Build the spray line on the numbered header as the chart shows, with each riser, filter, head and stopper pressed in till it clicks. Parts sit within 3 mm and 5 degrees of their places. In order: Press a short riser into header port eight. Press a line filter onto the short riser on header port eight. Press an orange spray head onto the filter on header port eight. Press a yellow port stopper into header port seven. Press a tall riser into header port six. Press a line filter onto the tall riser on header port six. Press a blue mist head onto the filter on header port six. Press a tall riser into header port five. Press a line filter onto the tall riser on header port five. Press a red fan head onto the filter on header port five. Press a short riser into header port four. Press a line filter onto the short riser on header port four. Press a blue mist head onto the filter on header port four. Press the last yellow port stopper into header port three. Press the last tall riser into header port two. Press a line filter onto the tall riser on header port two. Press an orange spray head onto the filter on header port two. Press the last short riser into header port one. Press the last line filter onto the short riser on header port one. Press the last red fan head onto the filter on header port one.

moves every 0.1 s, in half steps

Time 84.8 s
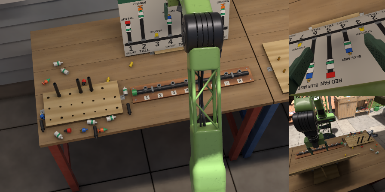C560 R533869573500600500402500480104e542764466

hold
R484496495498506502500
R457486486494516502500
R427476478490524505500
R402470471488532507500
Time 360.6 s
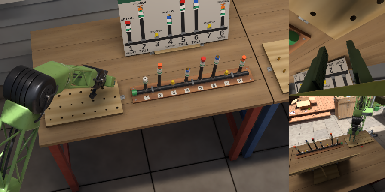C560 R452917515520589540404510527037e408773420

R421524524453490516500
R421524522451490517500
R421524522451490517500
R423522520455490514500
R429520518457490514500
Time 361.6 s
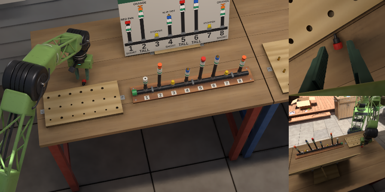C560 R420926523498597477400501509037e394801444

hold
R500518500500498502494
R502536498502496502500
R502544498
R500540498
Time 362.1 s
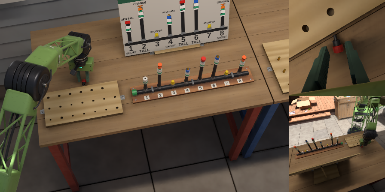C560 R420932523498597478400500507031e395804446

R500530500
R500518500
hold
hold
R500500500500500500469
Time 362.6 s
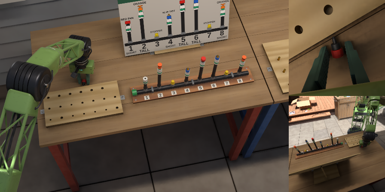C560 R420936523498598478400500507031e396806447

hold
hold
hold
hold
hold
R500498500
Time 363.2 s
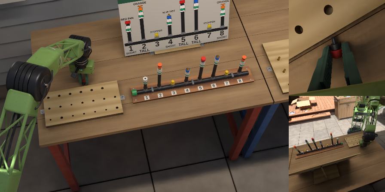C560 R420936523498598478400500507019e396806447

R500488500
R500474500
R500452500
R500440500
R500460500
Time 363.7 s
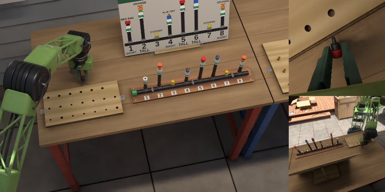C560 R420927523498598478400500507019e395801444

R500488500
hold
hold
hold
hold
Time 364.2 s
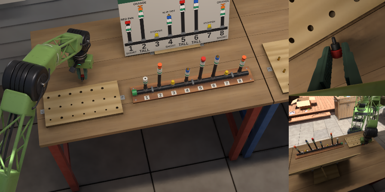C560 R420925523498597478400500507019e395800444

R522490499512502497500
R546478500524506493500
R570466496536512490500
R584464498545514488500
R594456495549514485500
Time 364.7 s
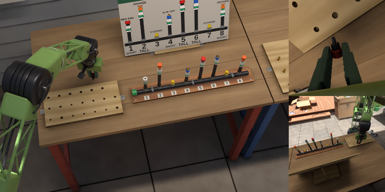C560 R437918522506600508402504517019e401787433

R594452493551514483500
R594452493551516483500
R594450491551516483500
R594452491551516483500
R594450491551518481500
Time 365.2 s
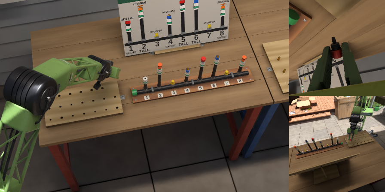C560 R463905520524583550406507534019e410771416

R591450487549518479500
R587450485549518479500
R589452483549518479500
R585454484547520478500
R581460484545520478500
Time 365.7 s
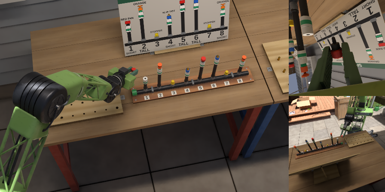C560 R487891516548548573415504553019e419768409

R573468482543518478500
R559488483535514482500
R539510488525512487500
R522526495514506493500
R508534500506502498500
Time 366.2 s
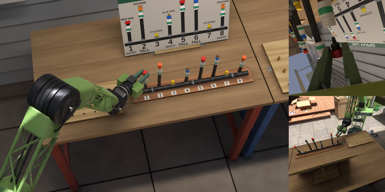C560 R498891513560523577421500562019e427777413

R502522500
hold
hold
R500502500
hold
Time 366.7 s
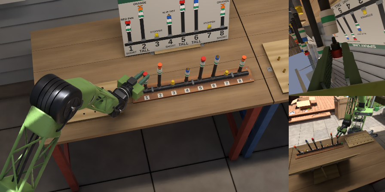C560 R498894513560523577421500562019e428780414

hold
R500502500
R500506500500500498500
R500508500
R500510500
R500512500
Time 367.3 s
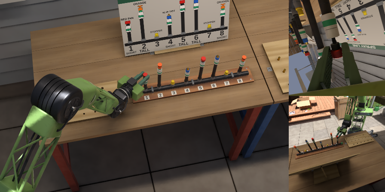C560 R498895513560522577421501562019e429781415

R500512500
R500514500
R500514500500500500500
R500518500
R500522500
